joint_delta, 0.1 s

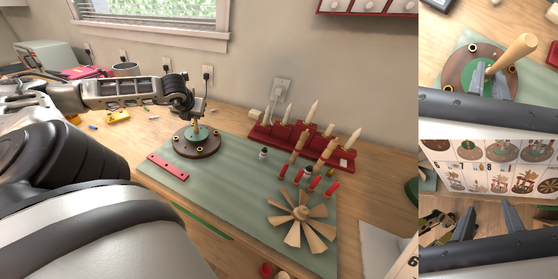R joints 143 98 -122 127 -82 80 -3, 367 -335 1095, 41 28 -87, 57 -82 0, 44. L joints 113 101 -119 123 -133 66 65, 402 492 1000, 54 34 -77, 54 -84 0, 13. Torso joints 448. Base. Head 49 41. Camera 96 64 1330, 50 57 -65, 75 -66 0

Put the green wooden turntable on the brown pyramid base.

L486497485498479480520487 B500500500 E499500
